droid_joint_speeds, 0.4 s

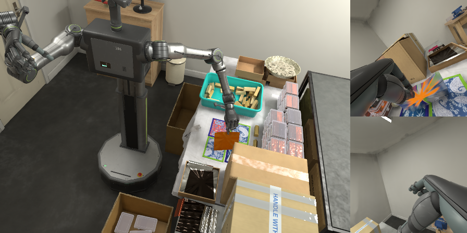R joints 88 23 85 58 -84 54, 707 4 1735, 8 83 -55, 91 16 38, 114, tips 18 -13 147, 25 124 148, 5 125 149, -15 125 145, -33 123 122. L joints -57 52 71 37 42 29, 44 786 901, 44 16 -88, -83 -30 -47, 0, tips 17 -47 149, 19 -63 150, 8 -52 82, -11 -49 73, -25 -48 66. Torso joints 922. Camera 1434 668 2360, -69 -14 -71, -26 96 7

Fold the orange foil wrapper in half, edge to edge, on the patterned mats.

[0.01, 0.00, 0.00, 0.00, 0.00, 0.00, 0.00, 0.000, 0.000, 0.000, 0.000, 0.000, 0.000, 0.000, 0.000, 0.000, 0.000, 0.000, 0.000, 0.000, 0.000, 0.000, -0.01, 0.01, 0.01, 0.01, 0.00, -0.01, 1.00, 0.000, 0.000, 0.000, 0.000, 0.000, 0.000, 0.000, 0.000, 0.000, 0.000, 0.000, 0.000, 0.000, 0.000, 0.000, -0.003]
